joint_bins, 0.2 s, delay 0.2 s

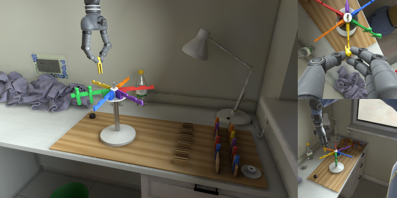R joints 112 31 -119 103 -73 17 15, 754 -173 350, -7 -3 -100, -80 59 4, 2, tips 0 -13 176, 15 15 178, -15 7 175. Torso joints 850. Base. Camera -56 -614 558, 88 24 -41, 25 -97 -1

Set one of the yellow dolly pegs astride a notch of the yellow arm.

125 126 128 126 129 126 129 0 128 128 128 128 128 128 128 128 128 128 128 128 128
